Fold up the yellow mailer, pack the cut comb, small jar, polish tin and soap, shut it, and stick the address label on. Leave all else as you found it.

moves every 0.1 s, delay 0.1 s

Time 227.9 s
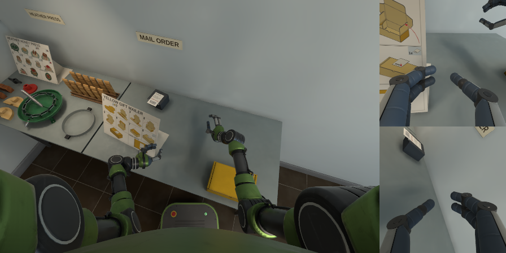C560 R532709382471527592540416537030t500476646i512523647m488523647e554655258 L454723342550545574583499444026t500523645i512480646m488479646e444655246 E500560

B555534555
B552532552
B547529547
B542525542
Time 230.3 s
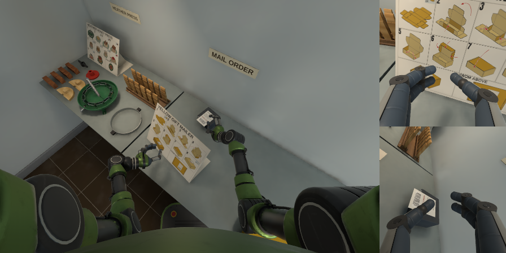C560 R532709382471527592540416537030t500476646i512523647m488523647e556655254 L454723342550545574583499444026t500523645i512480646m488479646e447655244 E500560

R500525499e500524501 L500524499e500525501
R500528499e500526501 L500527499e499526501
R500526500e500526501 L500526499e500526501
R500519499e500523499 L500519500e501522499
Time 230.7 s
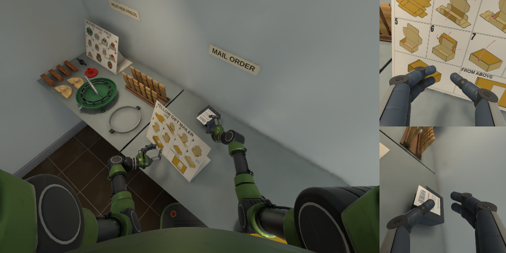C560 R532710382471527592540416537030t500476646i512523647m488523647e556656254 L454724342550545574583499444026t500523645i512480646m488479646e447656245 E500560

hold
hold
hold
hold
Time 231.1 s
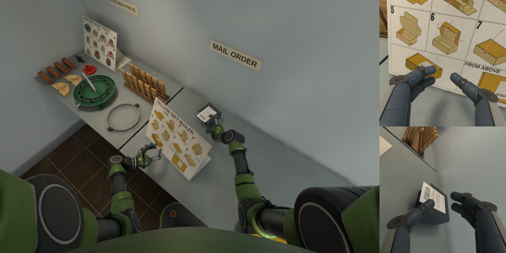C560 R532709382471527592540416537030t500476646i512523647m488523647e556655254 L454723342550545574583499445026t500523645i512480646m488479646e447655244 E500560

L500500499
hold
R500502500
R497511500
R493522501
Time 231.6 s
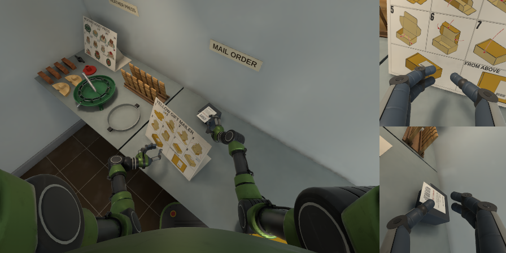C560 R532709382471527592540416537030t500476646i512523647m488523647e556655254 L454723342550545574583499444026t500523645i512480646m488479646e447655244 E500560

R489533503
R487537507
R488532513
R489524518i500499500m500499500
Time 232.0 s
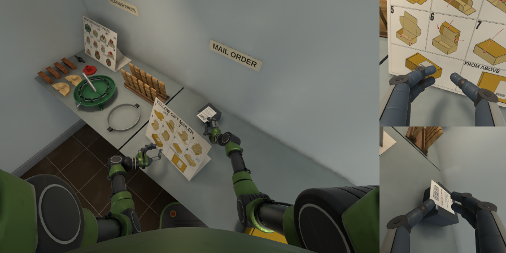C560 R528721384471526592540416536030t500476646i512523647m488523647e556654263 L454723342550545574583499444026t500523645i512480646m488479646e447655244 E500560

R490513524
R491506526
R492501525
R494500519
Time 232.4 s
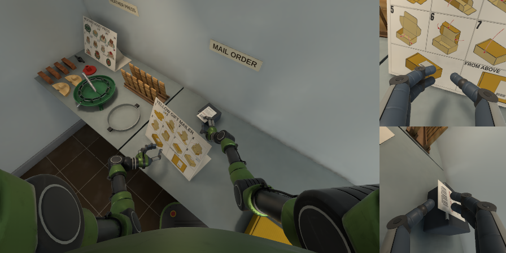C560 R525726392471526592540416536029t500476646i512522647m488522647e554651275 L454723342550545574583499444026t500523645i512480646m488479646e447655244 E500560

R496500511
hold
hold
hold
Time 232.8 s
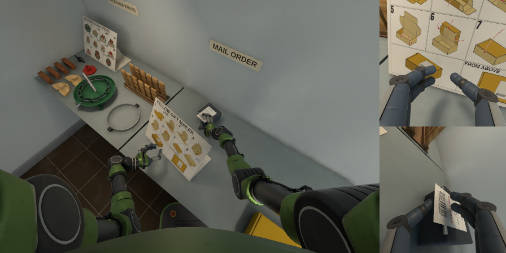C560 R524726396471526592540416537029t500476646i512522647m488522647e554649279 L454723341550545574583499444026t500523645i512480646m488479646e447655244 E500560

R500498499t500501500i500499500m500499500
Rt500504499i500496499m500496499
R501497499t500503500i500496500m500496500
R501497499t500505500i500495500m500495500
R501496499i500495500m500496500
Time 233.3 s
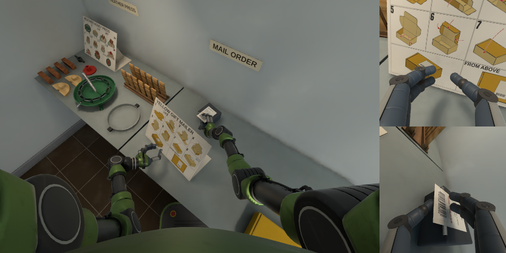C560 R524725396471527592540416537023t500479645i512519647m488519646e554649279 L454723342550545574583499444026t500523645i512480646m488479646e447655244 E500560

Rt500505500m500496500
R501497499t500502499m500498499
Rt500506498i500495499m500495499
Rt500502500i500499500m500499500
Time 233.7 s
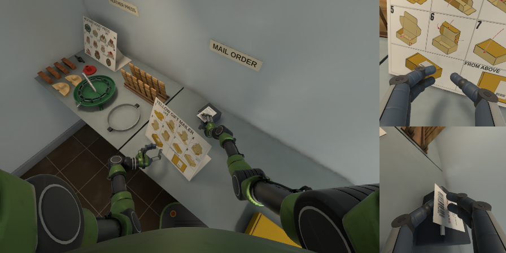C560 R524725396471527592540416537014t500484645i512514646m488515646e554649278 L454723342550545574583499444026t500523645i512480646m488479646e447655244 E500560

R500499499t500505499i500496499m500496499
Rt500500502i500498501m500499501
Rt500503501i500496501m500497501
Rt500503501i500496501m500497501
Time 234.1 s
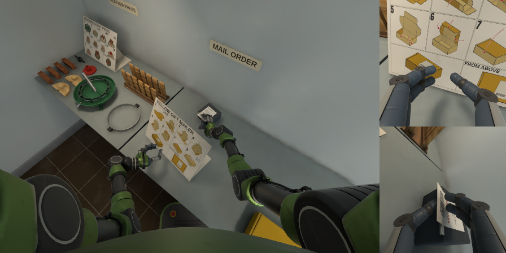C560 R524724396471527592540416537007t500487645i512511646m488512646e554649278 L454723342550545574583499444026t500523645i512480646m488479646e447655244 E500560

Rt500505500i500495500m500495500
Rt500505500i500495500m500494500
Rt500503500i500498500m500497500
Rt500504498i500496498m500496498
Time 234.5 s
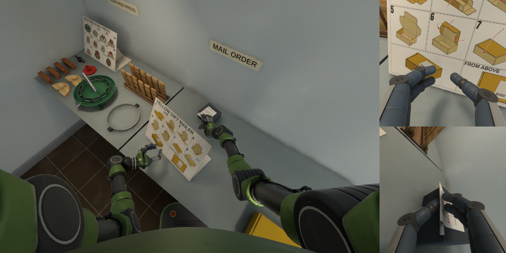C560 R524724396471527592540416537000t500491646i512507647m488509647e554649278 L454723342550545574583499444026t500523645i512480646m488479646e447655244 E500560

R500499500t500508495i500493496m500493496
Rt500512493i500490495m500490495
Ri500491496
Ri500491496
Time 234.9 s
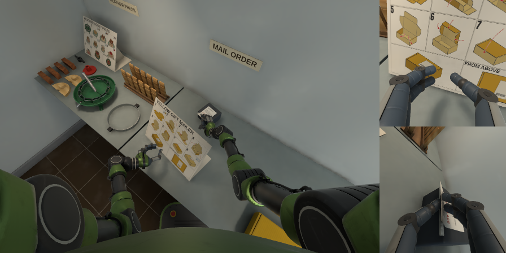C560 R524724397471527592540416537000t500492645i512506646m488508646e554649278 L454723342550545574583499444026t500523645i512480646m488479646e447655244 E500560

Rt500511495
hold
hold
R501497499i500491496
R501494499
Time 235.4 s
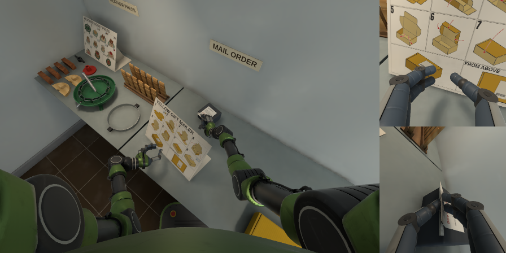C560 R524724397471527592540416537000t500493644i512505646m488507646e554649278 L454723342550545574583499444026t500523645i512480646m488479646e447655244 E500560

R501489499502500498500
R502483500504500496500
R502478500506500494500
R503473501507500493500
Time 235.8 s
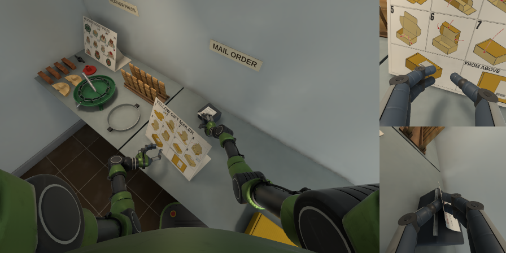C560 R524719397472524593537413534000t500493644i512505646m488507646e554651274 L454723342550545574583499444026t500523645i512480646m488479646e447655244 E500560

R504468500508500491500
R505465501509500491500
R505468500508500492500
R504475500507500494500
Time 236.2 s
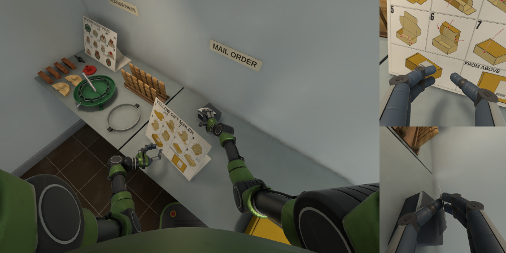C560 R526708397474518595527407525000t500493644i512505646m488507646e554653268 L454723342550545574583499444026t500523645i512480646m488479646e447655244 E500560

R503485499504500496500
hold
hold
hold
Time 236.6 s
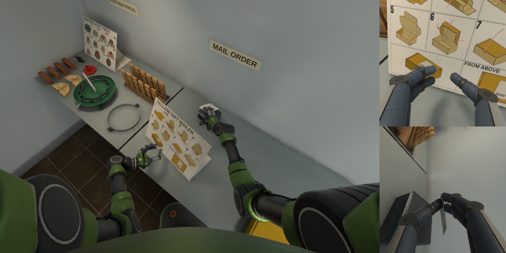C560 R527705397475516595524406522000t500493644i512505646m488507646e554653266 L454723342550545574583499444026t500523645i512480646m488479646e447655244 E500560

R501498493501497500500 L503495498498499502500
R503497486501494499500 L506489496495499504500t500496499i500502500m500503500
R506496473502489498500 L511479492490498507500t500499500i500499500m500499500
R509494463503484498500 L516470489485497510500t500495499i500503499m500503499
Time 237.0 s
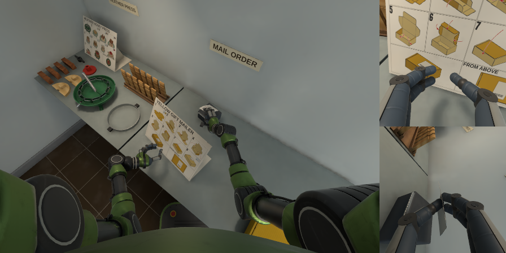C560 R527704395471516594522405523000t500493644i512505646m488507646e555653264 L455721341548549573584499445024t500521645i512480646m488480646e448655242 E500560

R511493452504479497500 L521461486480495514500t500501500i500500501m500500501
R512491445504475497500 L524455485477494516500t500501501i500500501m500500501
R512491440504473496500 L523457486478494515500t500502501
R512490438504472496500 L519463488482495512500
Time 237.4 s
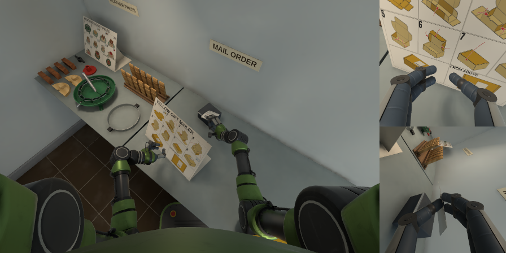C560 R530702378449514585513404524000t500493644i512505646m488507646e557655253 L462709337534573560587501450024t500521645i512480647m488480647e451654231 E500560

R512491440505472496500 L512476492488497508500
R511491444505474497500 L506487496493498504500
R509493454504479498500 L502495498
R506495466502485498500
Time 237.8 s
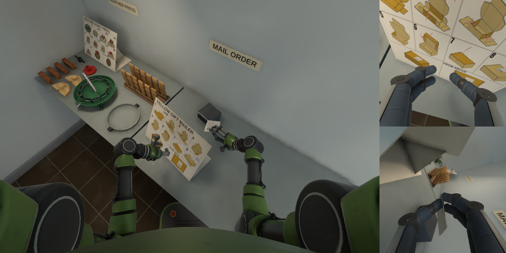C560 R534699355423513563500402520000t500493644i512505646m488507646e555655242 L466701334524584550589502454024t500521646i512480647m488480647e448654229 E500560

R503497480501491499500
hold
hold
hold
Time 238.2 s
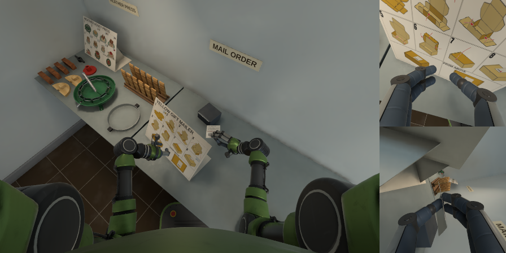C560 R535698350419513557498402519000t500493644i512505646m488507646e555655242 L466701334524584549588502453024t500521646i512480647m488480647e448654229 E500560

hold
Rt500509496i500490495 B498499497
B491497488
B480494476
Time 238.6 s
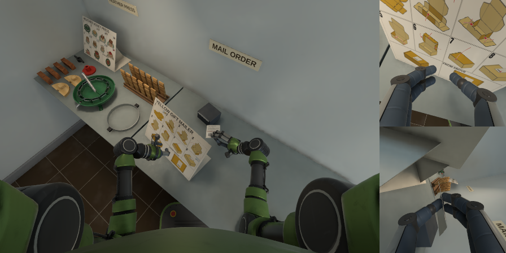C560 R535698350419513557498402520000t500493644i512505646m488507646e555655241 L466701334524584549588502453024t500521646i512480647m488480647e449654228 E500560

B468491463
B458489451
B450487440
B444486432
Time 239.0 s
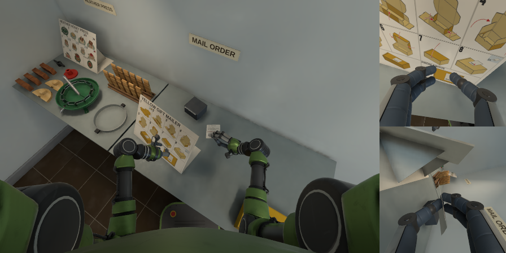C560 R535698349419513557498402520000t500493644i512505646m488507646e555655240 L466701333524584549588502453024t500521646i512480647m488480647e448653227 E500560

B439485427
B436485424
B436485422
B437486423
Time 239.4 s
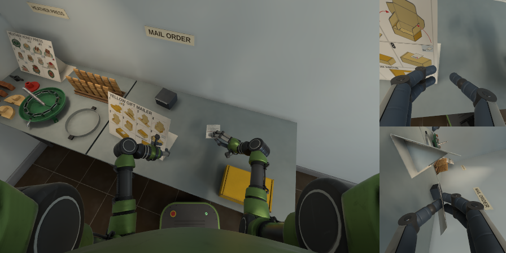C560 R534698350419513557498402520000t500493644i512505646m488507646e554655241 L465701334524584549588502453024t500521646i512480647m488480647e448654228 E500560

B439486426
B444486432
B451487440
B459489450
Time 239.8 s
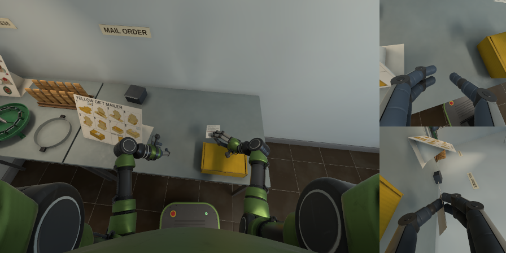C560 R534698351419513557498402519000t500493644i512505646m488507646e554655243 L465701335524583550589503454024t500521646i512480647m488480647e447654230 E500560

B468492462
B479494474
B490497487
hold
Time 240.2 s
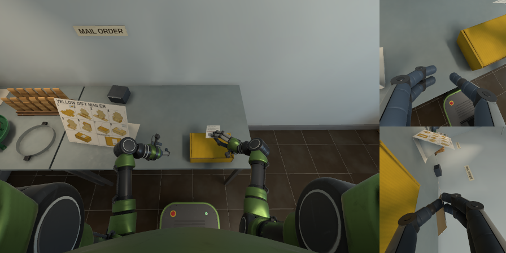C560 R534698351419513557498402519000t500493644i512505646m488507646e555655244 L465701335524583550589503454024t500521646i512480647m488480647e448654231 E500560

hold
hold
hold
hold
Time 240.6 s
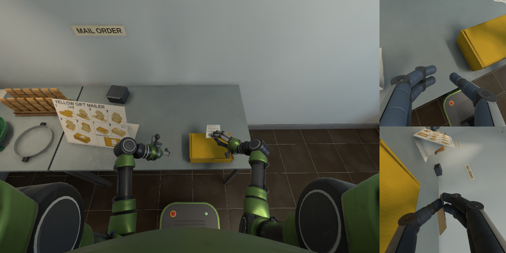C560 R535698350419513557498402520000t500493644i512505646m488507646e555655241 L466701333524584549588502453024t500521646i512480647m488480647e449654228 E500560

R500503492499498501500 L509498503496495500500
R500509489498497501500 L517499511492489501500
R499515485496494502500 L528500520486483501500
R499519482495493503500 L535500525483479501500
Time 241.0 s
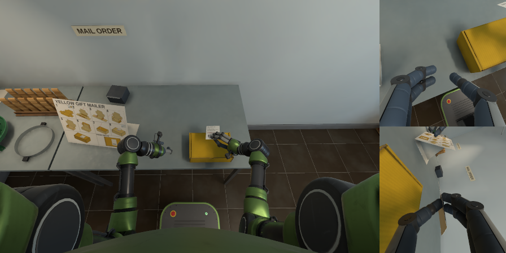C560 R534700349417513555498402521000t500493644i512505646m488507646e555655242 L469701337520587546592500460024t500521646i512480647m488480647e447654231 E500560

R499521481492493503500 L539499527481476501500
R499522482489494503500 L541498527480475501500
R500522487485496501500 L541498527480475501500
R500522491482498501500 L540498527480475501500
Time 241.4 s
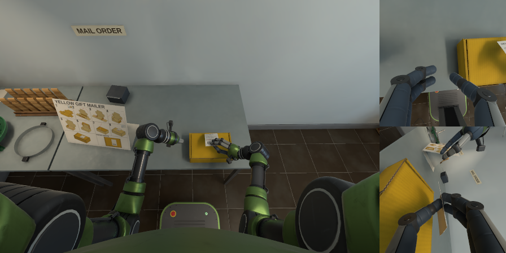C560 R534709341413516546500406533000t500493644i512505646m488507646e556655244 L484701346506596526600496492024t500521646i512480647m488480647e447655249 E500560

R500520495480499500500 L540499527481475501500
R500517497478500500500 L540500526482476501500
R500515498478500499500 L543503519486481500500
R500513499478500499500 L545506511491487500500
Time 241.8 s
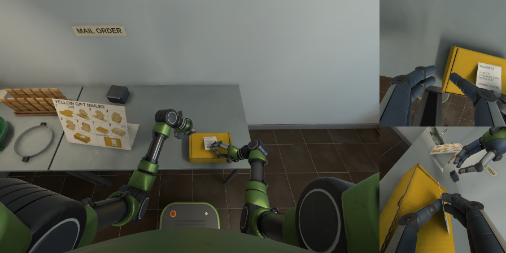C560 R534716340412527540500417556000t500493644i512505646m488507646e558655251 L498702355500600505598499521024t500521646i512480647m488480647e453652267 E500560

R499511499479499499500 L548509503
R499508499480499500500 L550511499
R499506500481500500500 L550513497501499500500
R500505500482500500500 L550514496502500500500
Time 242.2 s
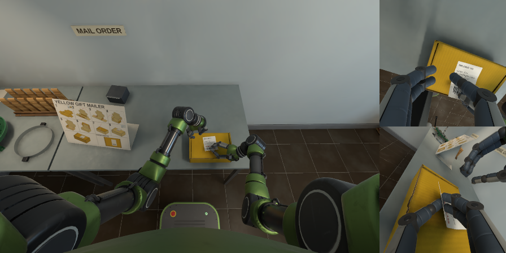C560 R534719340412535533500431573000t500493644i512505646m488507646e560655257 L513705356499600501596500526024t500521646i512480647m488480647e458651272 E500560

R499504500485500500500 L544517496
R499503500488500500500 L536521495
L523527494
L513531492
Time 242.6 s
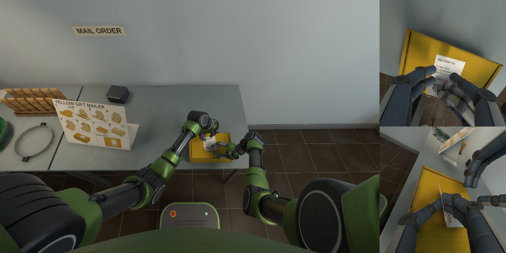C560 R534721340412540526500446584000t500493644i512505646m488507646e561653264 L529713354499600502596501526024t500521646i512480647m488480647e466648276 E500560

L505527494
L501521496
L500514498
L499510498
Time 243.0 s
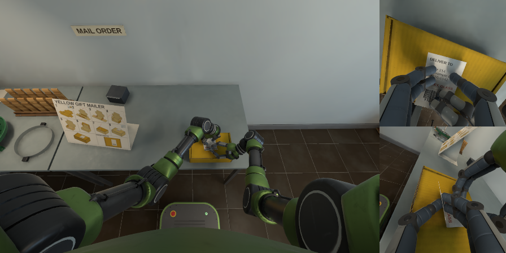C560 R534721340412541526500447584000t500493644i512505646m488507646e561653264 L531722353499600502596500526024t500521646i512480647m488480647e467647277 E500560

L499505499
R500499499500499500500
hold
Li500500499m500501499
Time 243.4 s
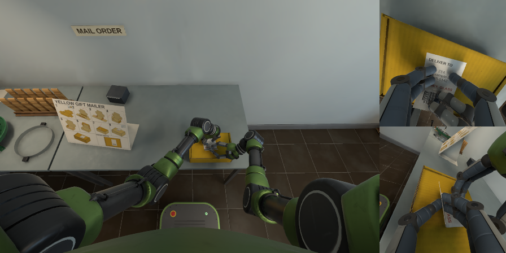C560 R534721340412541525500447585000t500493644i512505646m488507646e562653265 L531722354499600502596500526024t500520645i512480647m488479647e467647278 E500560

hold
Rt500507497i500492496m500494497
Rt500502499i500497499m500498499 L498504498t500502501m500501500
R499498498t500499500i500501500m500501500 Lt500503501
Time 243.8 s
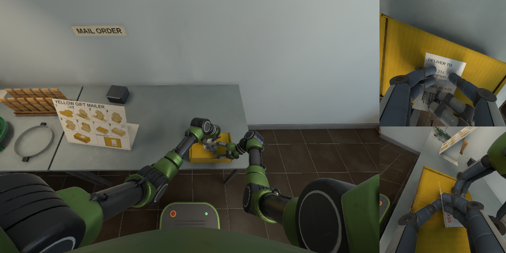C560 R534721340412541525499447585000t500493645i512505646m488507646e562653265 L531722354500600503596499526022t500519645i512480646m488480646e467647277 E500560

R499498497t500498500i500502500m500502500 Li500500501m500500501
R499497497t500500499i500501500m500501500
R499497497t500499500i500502500m500502500 Lt500504502
R499497496t500494500i500507500m500505500
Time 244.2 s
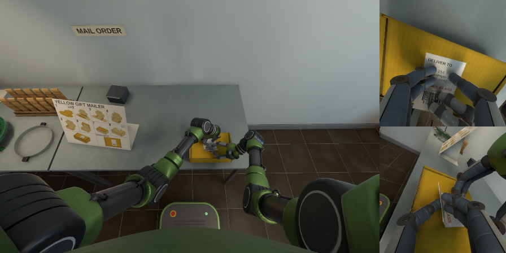C560 R534721340412541525499446584000t500491645i512507646m488508646e561653265 L531722353500600503596500526022t500520645i512480646m488481646e467647277 E500560

Rt500492500i500507500m500506500 Lm500499501
Rt500492500 Lt500505501
Rt500493501i500503501
Li500499500
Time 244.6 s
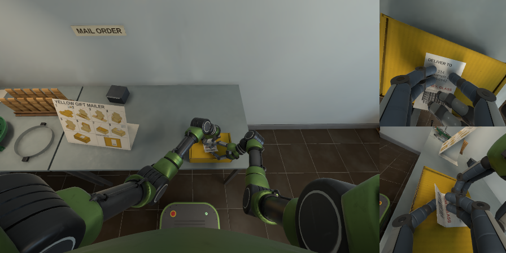C560 R534721340412541525499446584012t500485645i512513646m488514646e561653264 L531722353500600503596500526022t500520645i512480647m488481647e467647277 E500560

R499499496 Lt500505502
Ri500501500
Rt500497501 Lm500498501
R499499497
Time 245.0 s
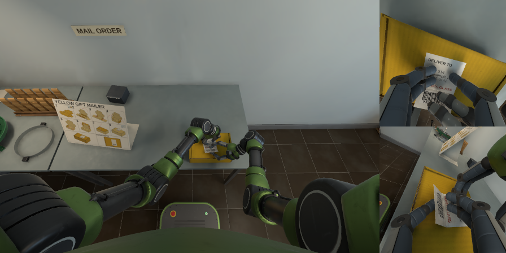C560 R534721339412541525499446584015t500482645i512514647m488514646e561653264 L531722354500600503596500526023t500520645i512480647m488481647e467647277 E500560

R499499497t500498501
Lt500506502
R499499497t500499501
hold
hold
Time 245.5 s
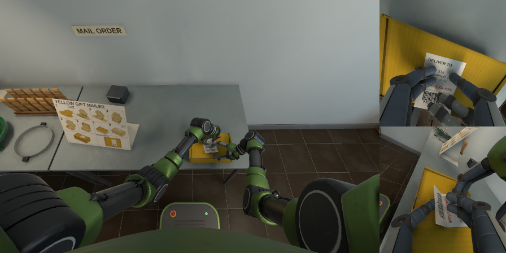C560 R534720339412541525499446584015t500482646i512515647m488514646e561653264 L531722354500600503596499526023t500520645i512480647m488481647e467647278 E500560

Rt500499500 Lm500497500
Rt500500501
Rt500501500 Lt500507502
L498505498500500501500
hold
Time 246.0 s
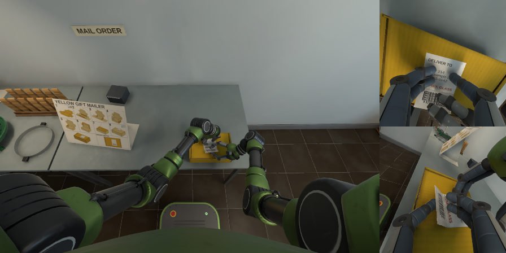C560 R534720339412541525499446584014t500483646i512515647m488514646e561653264 L531722354500600503596499526024t500520645i512480647m488479646e467647278 E500560

R499500498
Lm500500501
Rt500501499 Lt500507502i500501500
R500500499
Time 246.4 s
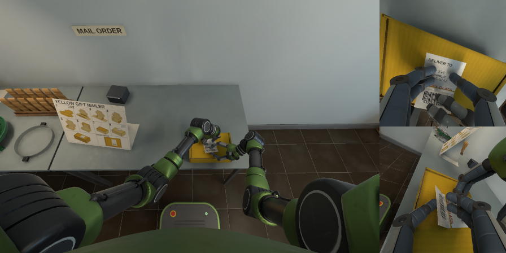C560 R534720339412541525499447585014t500484646i512515647m488514646e561653264 L531722354500600503596499526024t500521645i512480647m488479647e467647278 E500560

Rt500501500 Lt500507502
Li500499500
Li500499500
Lm500500501
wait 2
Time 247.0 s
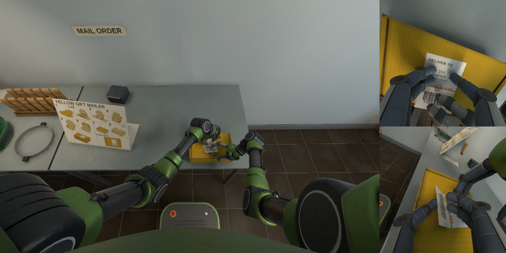C560 R534721339412541525499447585013t500485646i512515647m488514646e561654264 L531722354500600503596500526025t500521646i512480647m488480647e467647278 E500560

Lm500501500
R499499500
hold
hold
R500500500
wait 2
R500499495501500500500
